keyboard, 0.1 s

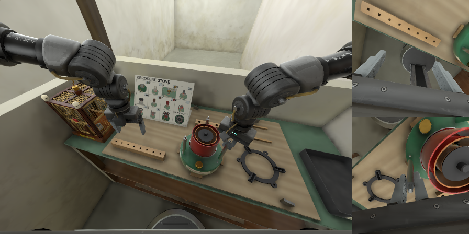R 215 428 261, 0 100 0, -77 0 64, 15. L -190 392 308, 0 100 0, 100 0 -8, 97. Base. Head 0 45. Camera 652, 0 71 70, 100 0 0

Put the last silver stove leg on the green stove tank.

R> x15
